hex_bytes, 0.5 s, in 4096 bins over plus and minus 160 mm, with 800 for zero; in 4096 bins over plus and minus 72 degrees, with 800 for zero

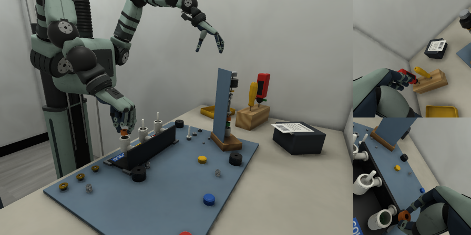R -136 227 517, 0 100 0, 96 0 -29, 7, tips 13 26 104, 13 54 105, 5 37 55, -8 36 48. L 138 33 929, 0 100 0, -96 0 27, 81, tips 13 10 103, 18 -89 104, 3 -89 105, -11 -90 102. Base. Camera 352, 1 34 94, 100 -2 0

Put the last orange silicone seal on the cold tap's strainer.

8D378381E7FC807802FFF8008008008008008008008008008008008007FE7FC802800800800000800800800800800800800800800800800800800800800
